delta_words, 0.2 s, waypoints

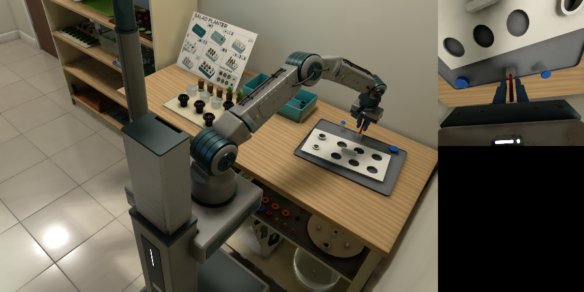R 629 836 1112, 19 96 20, -72 0 69, 18. Base. Camera 906, 2 66 75, 100 -4 0

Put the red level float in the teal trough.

R left 4 up 21 away 4 tipaway 0 close 13 B500500500
